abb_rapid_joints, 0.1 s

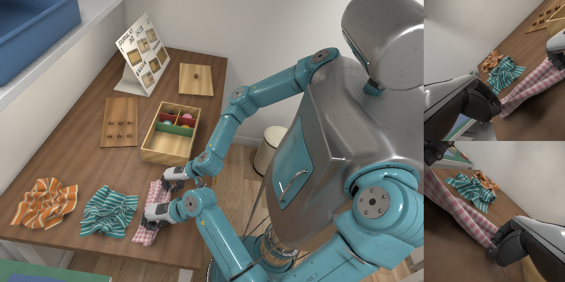R joints 46 19 -88 88 3 -76 95, 457 -71 13, 7 -1 -100, 98 -19 7, 0, tips 17 43 121, 21 56 123, 4 56 123. L joints 26 22 -49 103 2 -76 51, 467 112 81, 3 0 -100, -100 2 -3, 0, tips 15 -45 122, 20 -56 125, 4 -54 123. Torso joints 401. Base. Camera 377 501 853, -4 -72 -70, -99 -8 14
T_ROB_R: MoveAbsJ [46.4,19.2,-87.6,87.9,2.7,-75.8,94.9], vmax, fine, tool0;
T_ROB_R: g_MoveTo 0.0;
T_ROB_R: Set_thumb [16.7,42.6,120.7];
T_ROB_R: Set_index [20.8,56.1,123.2];
T_ROB_R: Set_middle [4.0,55.7,122.5];
T_ROB_L: MoveAbsJ [26.2,22.4,-48.6,103.5,2.3,-75.6,51.0], vmax, fine, tool0;
T_ROB_L: g_MoveTo 0.0;
T_ROB_L: Set_thumb [14.9,-44.6,122.1];
T_ROB_L: Set_index [20.3,-56.2,124.6];
T_ROB_L: Set_middle [3.7,-54.0,122.9];
Set_torso [401.4];
Set_base [0.0,0.0,0.0];

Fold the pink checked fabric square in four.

T_ROB_R: MoveAbsJ [46.3,19.2,-87.7,87.4,2.8,-75.3,95.0], vmax, fine, tool0;
T_ROB_R: Set_thumb [17.7,57.6,114.7];
T_ROB_R: Set_index [19.9,42.1,118.8];
T_ROB_R: Set_middle [4.8,51.0,121.6];
T_ROB_L: MoveAbsJ [26.3,22.4,-48.6,103.4,2.3,-75.6,51.0], vmax, fine, tool0;
T_ROB_L: g_MoveTo 0.3;
T_ROB_L: Set_thumb [17.9,-63.1,113.2];
T_ROB_L: Set_index [19.7,-41.3,118.3];
T_ROB_L: Set_middle [4.1,-50.7,121.3];
